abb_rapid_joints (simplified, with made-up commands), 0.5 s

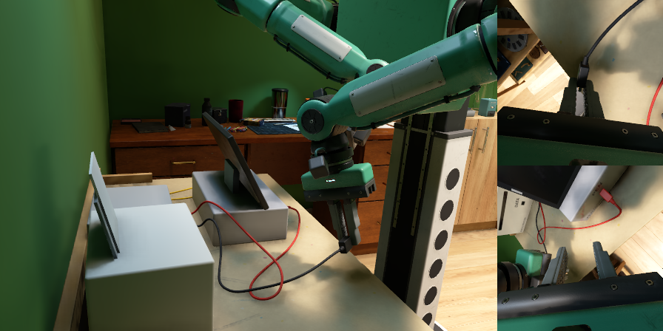R joints 101 -10 -116 115 -123 81 13, 425 127 140, 58 4 -81, -70 -49 -52, 38. L joints 93 42 -121 111 -97 80 93, 485 261 62, -13 28 -95, 37 -88 -31, 11. Torso joints 688. Camera 988 694 372, -53 -80 -28, -84 55 4
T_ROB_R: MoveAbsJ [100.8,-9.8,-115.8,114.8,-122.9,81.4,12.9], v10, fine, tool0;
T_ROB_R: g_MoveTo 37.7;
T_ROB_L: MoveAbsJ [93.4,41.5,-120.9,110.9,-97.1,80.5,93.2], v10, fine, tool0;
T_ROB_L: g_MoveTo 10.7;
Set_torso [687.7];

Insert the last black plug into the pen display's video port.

T_ROB_R: MoveAbsJ [101.4,-9.6,-115.1,115.0,-122.3,81.6,12.6], v10, fine, tool0;
T_ROB_L: MoveAbsJ [91.8,32.3,-117.8,98.2,-74.8,90.4,120.9], v150, fine, tool0;
T_ROB_L: g_MoveTo 0.0;
Set_torso [681.7];
